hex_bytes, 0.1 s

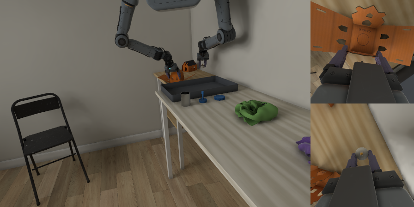R 383 340 1804, 4 89 45, 100 0 -9, 36. L 122 388 1686, 25 88 40, 88 -4 -48, 86. Base. Camera 442, -4 34 94, 99 10 0

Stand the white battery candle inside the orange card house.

800800800800800800AEA80080580281480881B000800800800
